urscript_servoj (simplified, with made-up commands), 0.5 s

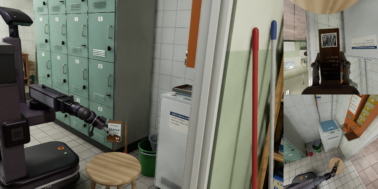R joints 83 49 49 46 -48 -57, 235 -693 690, 61 -60 -51, 71 71 1, 37. Torso joints 290. Camera -434 -1695 1238, 63 73 -26, 76 -65 5
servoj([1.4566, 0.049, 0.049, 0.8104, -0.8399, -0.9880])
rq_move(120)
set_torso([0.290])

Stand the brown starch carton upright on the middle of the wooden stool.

servoj([1.4591, 0.048, 0.048, 0.8368, -0.8303, -1.0070])
rq_move(141)
set_torso([0.232])
